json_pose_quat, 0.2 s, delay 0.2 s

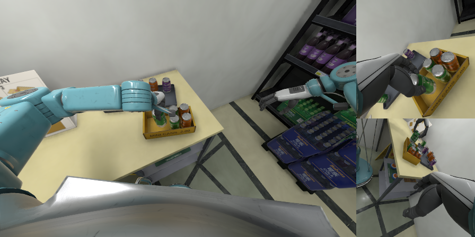R 499 -386 993, 0 0 -100, 24 97 0, 67, tips 15 6 125, 21 88 126, 4 88 125. L 415 113 1016, 0 0 -100, -100 -1 0, 40, tips 15 -18 124, 21 -71 125, 4 -77 126. Base. Camera 117 7 1420, 56 6 -83, 10 -99 0
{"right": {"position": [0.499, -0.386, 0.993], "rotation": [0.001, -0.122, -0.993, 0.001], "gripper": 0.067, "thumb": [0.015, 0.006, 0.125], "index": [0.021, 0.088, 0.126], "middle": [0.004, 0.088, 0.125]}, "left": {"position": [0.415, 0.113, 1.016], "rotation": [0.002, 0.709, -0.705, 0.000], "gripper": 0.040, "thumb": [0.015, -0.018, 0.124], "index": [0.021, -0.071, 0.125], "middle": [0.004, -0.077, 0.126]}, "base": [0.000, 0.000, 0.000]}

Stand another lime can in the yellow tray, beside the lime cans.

{"left": {"position": [0.417, 0.104, 0.988], "rotation": [0.002, 0.752, -0.659, 0.002], "gripper": 0.026, "thumb": [0.016, -0.047, 0.116], "index": [0.020, -0.057, 0.121], "middle": [0.005, -0.063, 0.121]}}
